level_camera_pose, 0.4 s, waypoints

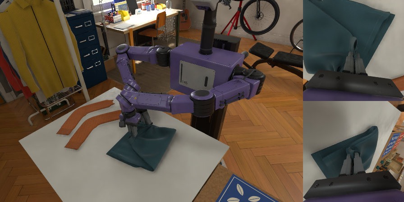R -58 718 752, 38 76 -53, 76 -58 -29, 10. L -129 713 671, 7 99 -8, -91 9 41, 8. Base. Camera 1567, -3 60 80, 100 5 0
R486680438538576447576442471010 L468678418507599492409509541008 B500500500

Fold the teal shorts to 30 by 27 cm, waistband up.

R482682440538576447577443472006 L464683420507599490409510540006
